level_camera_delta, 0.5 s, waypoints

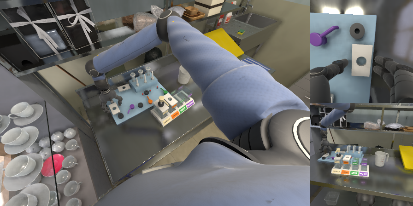R -320 756 522, 0 100 0, -85 0 -53, 73, tips 0 -48 176, 15 47 178, -15 47 178. Head -24 53. Camera 804, 0 80 59, 100 0 0

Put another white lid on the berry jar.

R500516499500501500482t500510500i500491500m500491500 E500500
